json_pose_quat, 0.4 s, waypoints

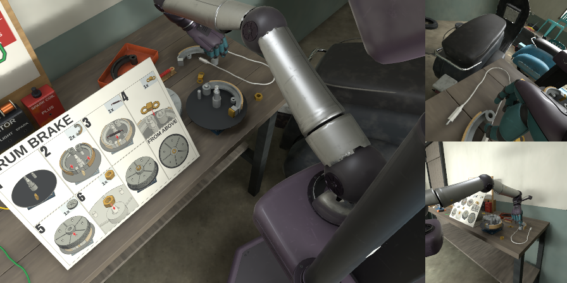R 671 -15 50, 14 -18 -97, -80 -60 0, 28, tips 15 17 124, 15 76 126, 6 44 74, -10 40 66, -22 39 59. Base. Camera -120 406 843, 50 -26 -82, -47 -89 0
{"arm": {"position": [0.671, -0.015, 0.050], "rotation": [0.052, 0.890, -0.441, 0.103], "gripper": 0.028, "thumb": [0.015, 0.017, 0.124], "index": [0.015, 0.076, 0.126], "middle": [0.006, 0.044, 0.074], "ring": [-0.010, 0.040, 0.066], "little": [-0.022, 0.039, 0.059]}, "base": [0.000, 0.000, 0.000]}

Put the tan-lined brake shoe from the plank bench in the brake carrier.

{"arm": {"position": [0.670, -0.016, 0.024], "rotation": [0.048, 0.890, -0.441, 0.103], "gripper": 0.019, "thumb": [0.015, 0.024, 0.124], "index": [0.015, 0.069, 0.125], "little": [-0.021, 0.039, 0.059]}}
